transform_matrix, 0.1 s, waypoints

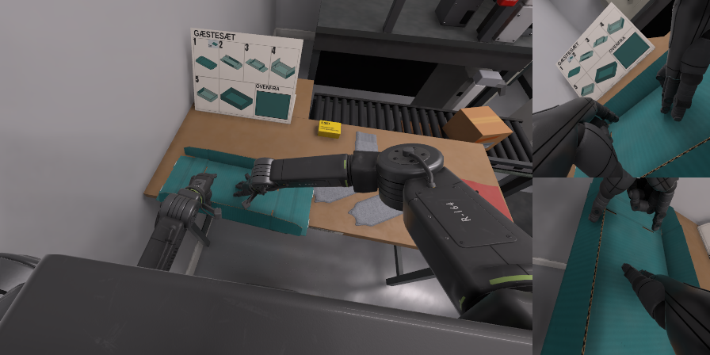R 412 88 818, -19 -25 -95, 58 75 -31, 29, tips 48 87 63, 18 125 75, 6 131 83, -25 110 74, -33 102 73. L 419 227 853, 24 1 -97, -97 -4 -24, 62, tips 11 12 102, 13 -89 104, 5 -37 62, -8 -33 55, -18 -33 50. Base. Head 8 59. Camera 116 9 1474, 51 7 -86, 14 -99 0
right matrix: -0.789 0.584 -0.191 0.412 0.614 0.750 -0.246 0.088 -0.001 -0.311 -0.950 0.818; gripper: 0.029; thumb: 0.048 0.087 0.063; index: 0.018 0.125 0.075; middle: 0.006 0.131 0.083; ring: -0.025 0.110 0.074; little: -0.033 0.102 0.073
left matrix: 0.038 -0.971 0.236 0.419 -0.999 -0.036 0.012 0.227 -0.004 -0.237 -0.972 0.853; gripper: 0.062; thumb: 0.011 0.012 0.102; index: 0.013 -0.089 0.104; middle: 0.005 -0.037 0.062; ring: -0.008 -0.033 0.055; little: -0.018 -0.033 0.050
base: 0.000 0.000 0.000
head: 0.145 1.027

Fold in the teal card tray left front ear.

right matrix: -0.786 0.581 -0.213 0.410 0.619 0.738 -0.269 0.086 0.001 -0.343 -0.939 0.813; gripper: 0.025; thumb: 0.048 0.086 0.063; index: 0.016 0.125 0.076; middle: 0.008 0.125 0.089; little: -0.033 0.103 0.072
left matrix: 0.045 -0.970 0.240 0.425 -0.999 -0.043 0.013 0.227 -0.002 -0.241 -0.971 0.847; gripper: 0.046; thumb: 0.015 0.004 0.104; little: -0.018 -0.033 0.049
